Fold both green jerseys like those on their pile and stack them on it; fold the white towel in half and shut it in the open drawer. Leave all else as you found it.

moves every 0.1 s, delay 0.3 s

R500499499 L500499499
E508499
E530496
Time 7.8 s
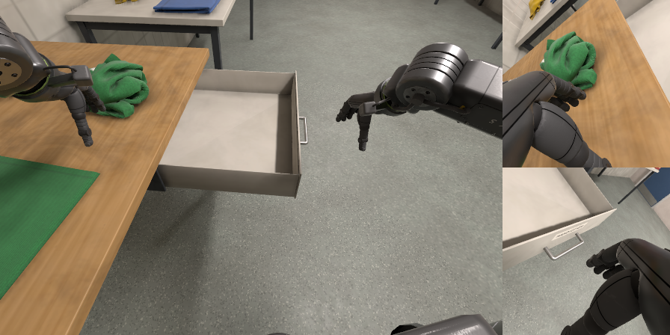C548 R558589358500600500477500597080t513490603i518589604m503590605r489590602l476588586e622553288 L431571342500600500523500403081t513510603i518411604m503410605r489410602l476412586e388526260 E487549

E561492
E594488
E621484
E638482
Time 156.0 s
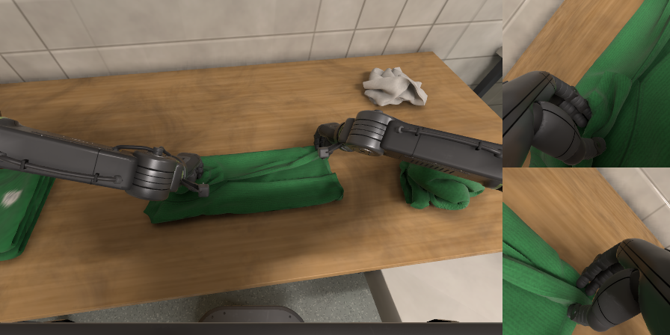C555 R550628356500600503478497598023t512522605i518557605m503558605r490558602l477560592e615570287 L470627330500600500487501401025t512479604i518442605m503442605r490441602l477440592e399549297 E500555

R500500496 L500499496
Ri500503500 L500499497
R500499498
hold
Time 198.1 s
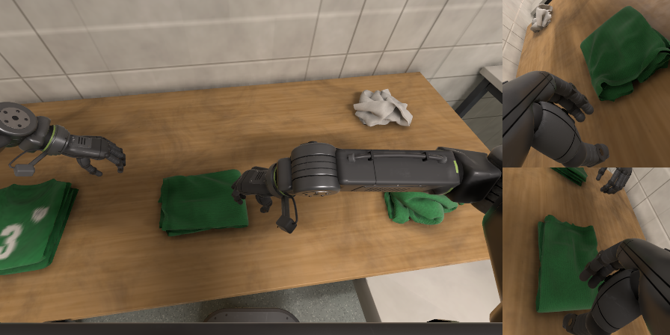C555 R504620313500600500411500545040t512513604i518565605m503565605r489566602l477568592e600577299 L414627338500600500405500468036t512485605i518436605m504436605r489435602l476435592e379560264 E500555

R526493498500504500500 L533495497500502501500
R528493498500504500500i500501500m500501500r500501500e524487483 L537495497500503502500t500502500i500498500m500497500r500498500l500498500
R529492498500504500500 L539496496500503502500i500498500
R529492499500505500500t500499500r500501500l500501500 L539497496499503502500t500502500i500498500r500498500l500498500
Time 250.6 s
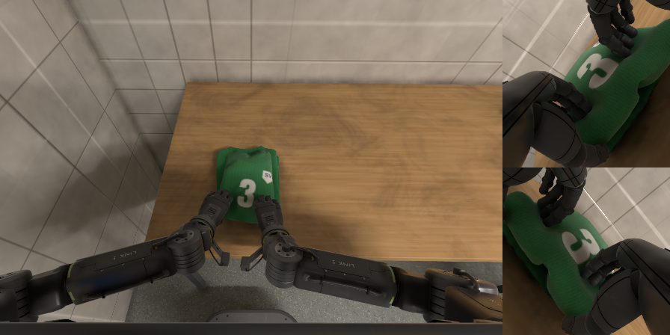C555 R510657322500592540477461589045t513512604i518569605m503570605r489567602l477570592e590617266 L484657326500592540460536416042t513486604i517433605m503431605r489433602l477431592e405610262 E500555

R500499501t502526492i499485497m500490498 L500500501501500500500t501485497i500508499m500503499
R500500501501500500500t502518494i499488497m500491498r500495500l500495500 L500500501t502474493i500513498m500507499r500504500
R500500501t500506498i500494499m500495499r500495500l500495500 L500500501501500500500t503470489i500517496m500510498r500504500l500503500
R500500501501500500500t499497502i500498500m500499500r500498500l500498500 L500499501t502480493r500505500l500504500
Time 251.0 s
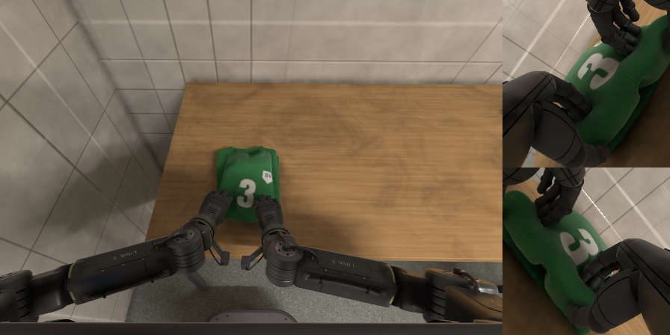C555 R511657323500591541477460589021t513528602i517560605m503563605r489562602l477564592e590617266 L484657327500591541460537416038t513484605i518435605m503433605r489436602l477434592e405610262 E500555

R501500501t499489504i501502501m500501501r500501500l500501500 L500500501501500500500t500495499i500507499m500506499r500506500l500507500
R501500502501500500500t499484505i500505502m500502502r500503500l500503500 L500500502t499503502i500504500m500502500r500505500
Ri500504502m500501502r500501500l500501500 L500501502501500500500t499504502r500504500l500505500
R501499502502500500500i500503501m500500501 Lt499506503i500502500m500501501r500501500l500501500
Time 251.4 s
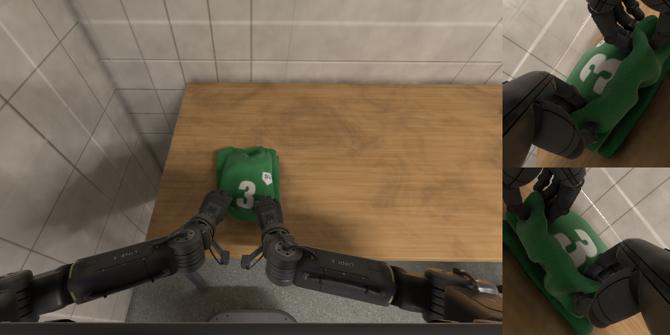C555 R511657324500591542477459588011t514533601i517555604m503558604r489558602l477559592e590617266 L484657327500591542460538417006t514462599i518445604m503442604r489442602l477440592e405610262 E500555

Rt499499500i500499500m500498500r500497500l500498500 L500500501501500500500t499509503i500499501r500499500l500499500
R500500502m500498500 L500500502t499511503i500497501r500498500l500497500
Rt500503500i500497500m500497500r500497500l500498500 L500500502501500500500t499508502i500499501m500501501r500499500l500499500
R500500502501500500500t500506499m500499500r500495500l500494500 L500501502r500501500
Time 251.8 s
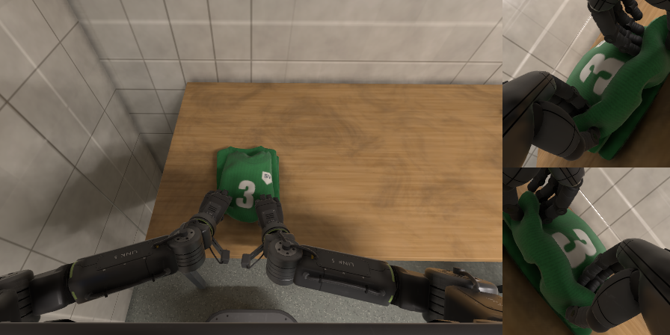C554 R511657325500590543477458588025t513520605i517558605m503559605r489559602l477560592e590617266 L484657328500590543460539417012t513469602i518446604m503443605r489445602l477443592e405610262 E500555

R501500502t501515496i500493498m500497498r500495500 L500501502501500500500t500500501i500501500m500502500r500502500l500502500
Rt503525490i500488496m500493497r500495500l500494500 Lt501495499i500502499r500506500l500506500
R501501502501500500500t503528488i500486495m500492497 L500500502501500500500t502484495i499507498m500504498
Ri500488495 L500501502t503474489i499512496m500507497r500505500l500505500
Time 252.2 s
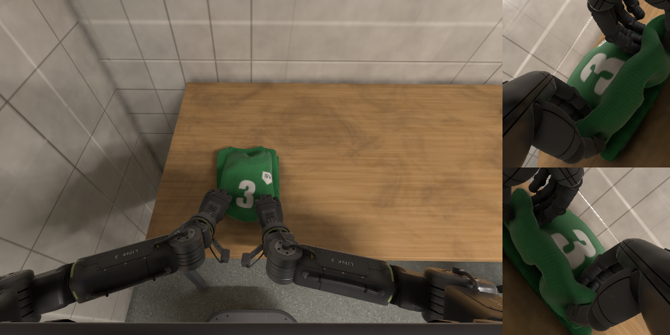C554 R511657326500590544477457587019t513524604i517555605m503556605r489555602l477557592e590617267 L484657329500590543460540418019t512477604i518446605m503444606r489444602l477442592e406610262 E500555

R500500502t502520490i499487495m500494498r500498500l500499500 L500501502501500500500t503472487i499514495m501508497
R500500502501500500500t502521489i499486495m500493498r500498500l500498500 Lt503478489i499514495
Rr500497500 L499501502501500501500
Rt502521489i499485495l500498500 Lt503478489i500515495m500507498r500502500l500501500
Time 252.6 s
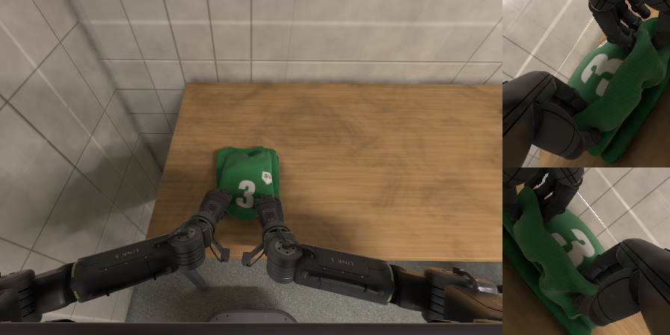C554 R511658326500589545477456587004t514535602i518551604m503553604r489551602l477552592e589617267 L484657330500590545460541418005t513466602i517448604m503448604r489450602l477448592e406610262 E500555

R501501501501501500500t502522489m501493498r500498500l500498500 Ll500502500
Rt502522488i499484494m501492497r500498500 L500502501501500500500t503478488i500516494r500502500e500499502
R501501500501500500500t503523488l500498500 Lt503477488m500508497r500502500l500502500
R500500500501500500500i499483494r500498499 L500502500i499516494r500502500
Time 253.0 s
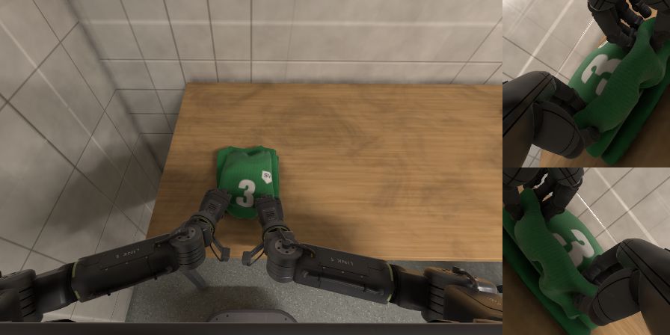C554 R511657327500589546477456587004t514535602i518551605m503552604r489549603l477550592e589617267 L484657330500589545459541419004t513465602i517449604m504448604r489451602l477449592e406611262 E500555

Lm500508497
Rm500492497 Ll500501500
Rt502524487i499483493m500492497r500498500l500499500 Li498517494
R501501501 Lt503476487m501508497r500502500
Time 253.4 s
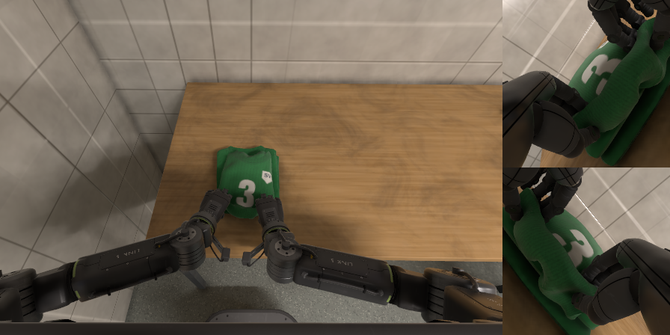C554 R511657327500588547477454586003t515535602i518551605m503551604r489547602l477548592e589617267 L484657331500589546459542419004t513465602i518449605m503449604r489452603l477451592e406610263 E500555

Rm501491497 Lm501509497
Li500517493l500501500
Rt502525487 Lt504475487
Ri498483493 Lr501502499
Li501517493
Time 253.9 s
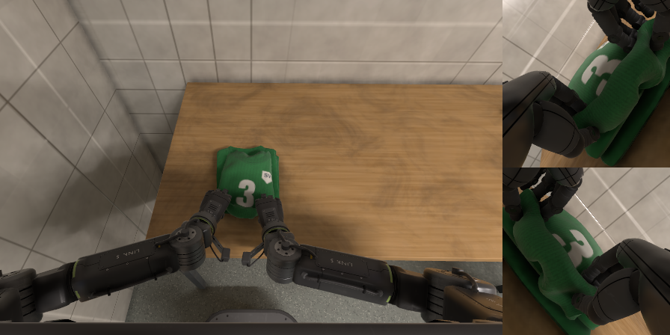C554 R511657327500588547477454586003t514534602i518551605m504550605r489546603l477547592e589617267 L484657331500589546459543419004t513466602i516450605m504449605r489453603l477453592e406610263 E500555

Rr501498500l500499500 Lm500509496l500501500
Rt503525486
Li500518493
hold
hold
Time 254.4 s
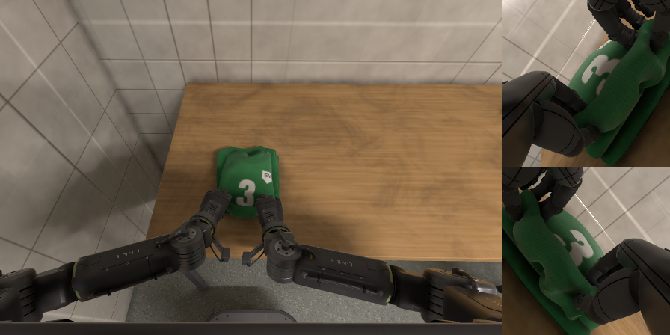C554 R511657327500588547477454586003t513535602i515551605m504550605r490545603l477546592e589617267 L484657331500589546459543419004t514466603i518450605m504449605r490454603l477454592e406610263 E500555

Lt503474486
Lm500510496
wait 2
Lr500502500
hold
R501498501 L499499500500499500500
R502495502499500500500 L499496501r500502499
R503490504498499500500 L498492502499498500500
R503485505498499499500i502482492 L498487503498498500500l500501500
R504481506498498499500 L498482504497497499500
R504478507497498499500 L497480504497497499500
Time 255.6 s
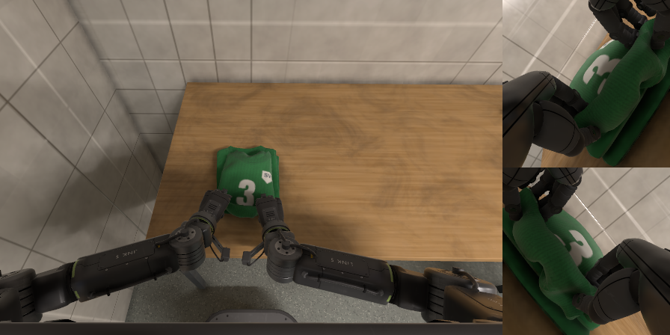C554 R511656327500589546477455586003t513535603i515551605m504550605r490545603l477546592e590617267 L484656331500589546460543419003t514466603i518450605m503450605r489455603l477454592e406610263 E500555

R504478508496498499500 L498479505497497499500
R503478509i501482493e505490515 L498479506497498500500
R503478510497499499500 L499479507496498500500
R502479511496499499500 L499480508496498500500
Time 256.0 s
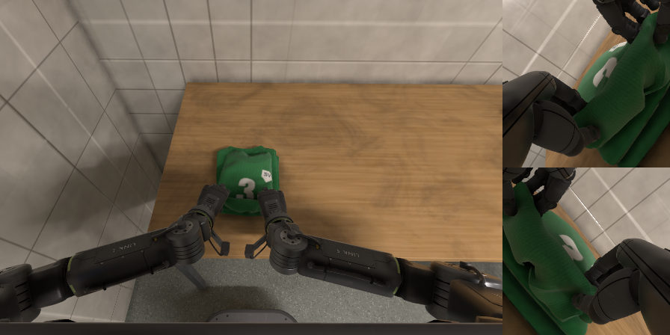C555 R513650330500590543475458587003t514535603i516551605m504550605r490545603l477546592e592614270 L483650332500590543463540416003t514465603i518449605m503450605r489455602l477455592e405608264 E500555

R502480512496499499500t502526486m500491496 L500480510497498499500
R502480513496498500500 L500480510497498499500e501492515
R502480514497498500500 L500480512497498499500
R502480515497498500500i498481492 L500480513496498500500
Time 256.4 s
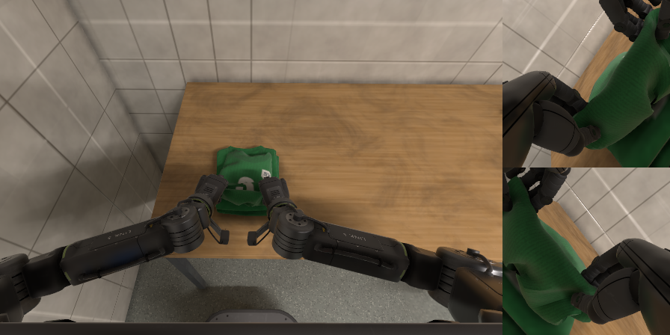C555 R513643333500592539473462589003t515535603i519551605m504550605r490545603l477546592e593611275 L482643334499592539466536414003t514465603i518449605m503450605r489455602l477455592e404606268 E500555

R501481516497499499500 L500481514496499500500
R501481516496499499500l500499500 L500481515496499500500
R501482516496499499500t501527485i492484493r500499499 L500481516497499500500
R502481517496499500500m500490496 L500481516497499499500
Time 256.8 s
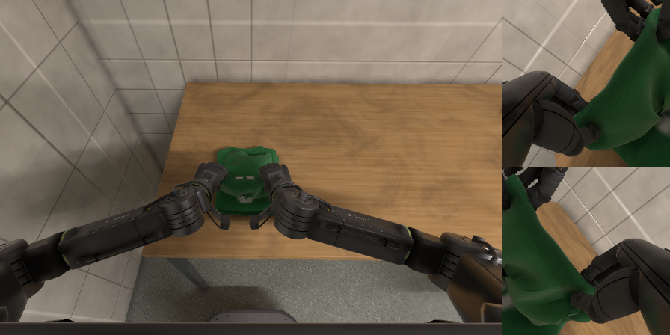C555 R514636338500594535471466589003t516534603i523550605m504550605r490545603l477546592e593607280 L482637339499594535468533411003t514465603i518450605m503450605r489455602l477455592e405603274 E500555

R502481517497499500500 L500482516497499499500
R502482517497499500500i499481492r500499500 L500482517496499500500
R502483518497499500500 L499482517497499500500
R502483518497500500500e497486516 L499482517497499500500
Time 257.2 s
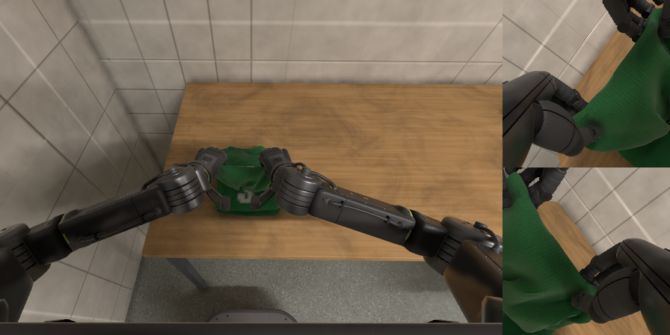C555 R514630344500595531470471591002t513535603i516551605m503550605r490544602l477545592e593604285 L482630344499595531469530410003t514465603i518450605m503450605r489455602l477455592e406601279 E500555

R501483518497500500500 L500483517497499500500
R501483517497500500500 L500483517497500500500
R501483517497500500500 L499484517497500500500
R502483518497500500500 L499484516497500500500
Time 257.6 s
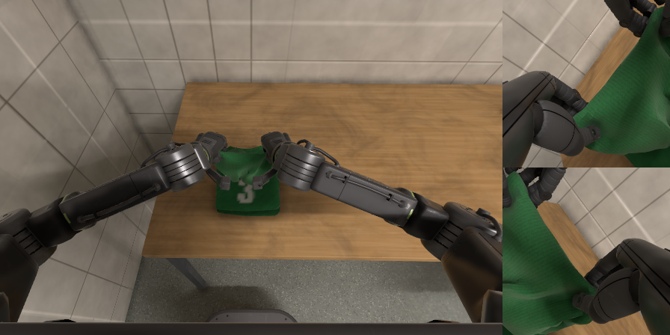C555 R514624351500596527469474591002t513535603i514551605m503549605r490544602l477545592e592599290 L482624350499596527470526408003t514465603i518450605m503450605r489455602l477455592e408598284 E500555

R502484518497500500500 L499483517497500500500
R502484518497501499500 L499483518497499500500
R502484518497501500500 L499484518497499500500e506487516
R502484518497500500500 L499485518497499500500
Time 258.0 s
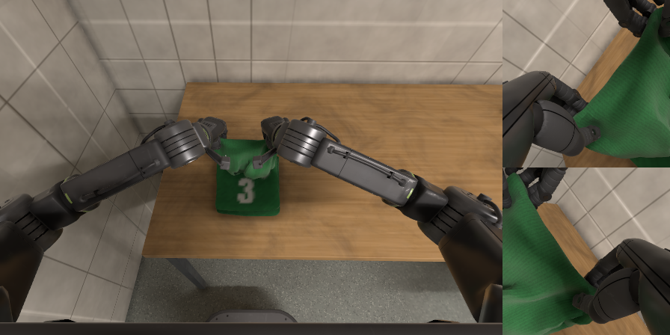C555 R514619357500597523468478592002t513535603i514551605m503549605r490544602l477545592e590596295 L482619356500597523470522407003t514465603i518450605m503450605r489455602l477455592e410595289 E500555

R502485519497500500500e495482515 L499485519497500500500
R502485520497500500500e497476517 L499485519497500501500
R501485520497501500500e498472517 L498485519497500500500
R502485519497501500500e497472516 L498485519497500500500e508484515
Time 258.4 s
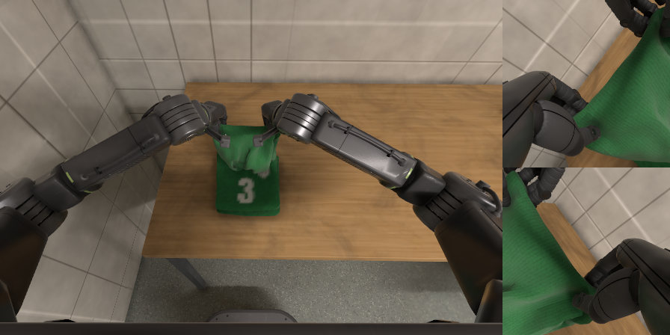C555 R514613363500598519468482593002t513535603i514551605m503549605r490544602l477545592e587591299 L482614363500598519470518406003t514465603i518450605m503450605r489455602l477455592e412590294 E500555

R502485519497501500500e495476514 L498485520497500500500e506479515
R502486520497500500500 L498485520497500500500e506479515
R502487519 L498486519
R502488518498500500500 L499488518498500500500
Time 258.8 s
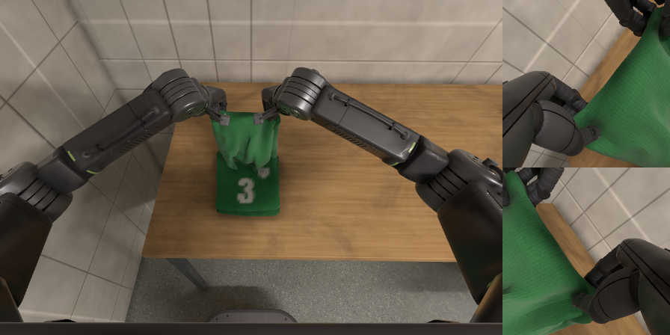C555 R514609369500599515468485594002t513535603i514551605m503549605r490544602l477545592e587584303 L482610369500599516470515406003t514465603i518450605m503450605r489455602l477455592e414587297 E500555

R502490514 L499490515
R502492511498501500500 L498492512499499501500
R502495507 L499495507499499501500
hold
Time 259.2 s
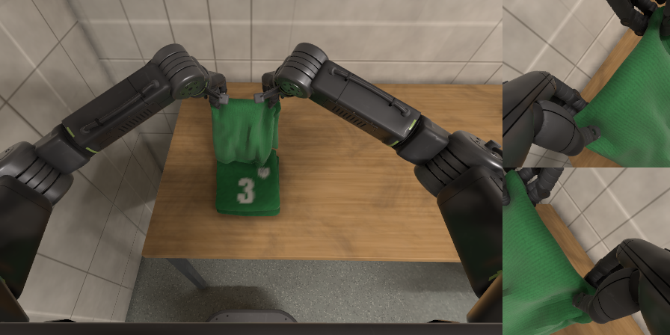C555 R514605376500599512468488594002t513535603i514551605m503549605r490544602l477545592e584579307 L482605376500599512470512405003t514465603i518450605m503450605r489455602l477455592e417581302 E500555

L498499500500500500500
hold
hold
hold
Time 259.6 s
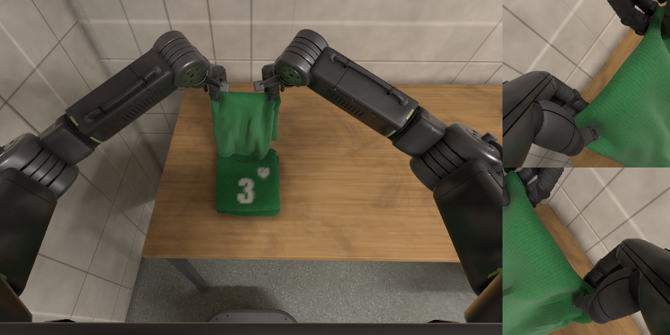C555 R514603379499599510468490594002t513535603i514551605m503548605r490544602l477545592e582577308 L482603379499599510470510405003t514465603i518450605m503450605r489455602l477455592e419579304 E500555

hold
hold
hold
hold
